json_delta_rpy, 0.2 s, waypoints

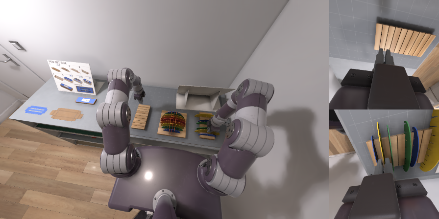R 380 -278 88, -1 0 -100, 100 0 0, 9. L 535 286 136, 1 1 -100, -100 1 -1, 8. Base. Camera 13 10 866, 54 8 -84, 15 -99 0

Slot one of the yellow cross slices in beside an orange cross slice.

{"right": {"position": {"x": 0.0, "y": -0.1, "z": 0.0}, "grip": 0.00}, "left": {"grip": 0.10}, "base": {"forward": 0.0, "left": -0.2, "turn_left": 0.0}}
